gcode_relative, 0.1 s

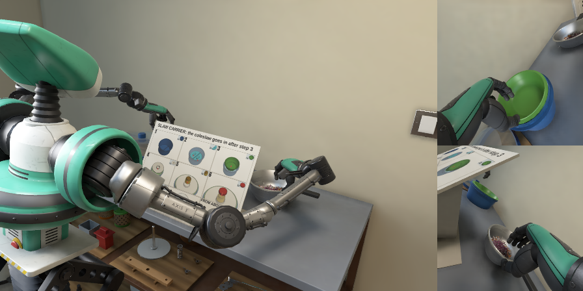R 570 -443 117, 28 34 -90, 57 69 44, 38, tips 16 22 124, 21 75 125, 4 76 125, -12 78 122, -27 80 109. L 604 110 176, 20 -12 -97, -85 48 -23, 40, tips 15 -19 124, 23 -74 125, 7 -74 125, -10 -40 66, -21 -39 59. Base. Camera -396 -794 617, 79 50 -35, 55 -84 5

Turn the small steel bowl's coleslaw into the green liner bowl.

T1 G91 G1 X0.0 Y0.0 Z0.0 A0.0 B0.0 C0.0 S46.4
T2 G91 G1 X0.0 Y0.0 Z0.0 A0.0 B0.0 C0.0 S40.0
